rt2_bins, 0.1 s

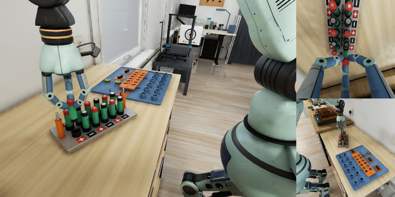R 470 228 122, 0 -1 -100, -66 75 0, 13, tips 0 -14 146, 13 7 146, -13 7 146. Base. Camera 168 508 353, 28 -83 -49, -93 -35 6

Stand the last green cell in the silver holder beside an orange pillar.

0 128 128 124 128 128 128 255 128 128 128 128 128 128 128 128 128 128 128 128
